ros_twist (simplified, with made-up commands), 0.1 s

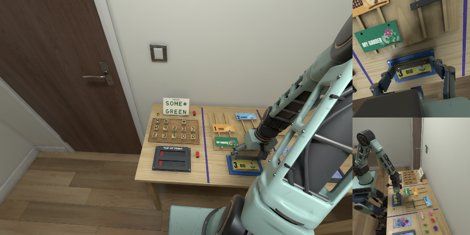R 346 -166 40, 0 0 -100, 1 -100 0, 109. Base. Camera -1 141 682, 67 5 -74, 7 -100 0

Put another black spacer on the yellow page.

twist: {linear: {x: 0.001, y: 0.003, z: -0.017}, angular: {x: 0.00, y: 0.00, z: 0.00}}
gripper: {position: 0.104}
cmd_vel: {linear: {x: 0.000, y: 0.000}, angular: {z: 0.00}}
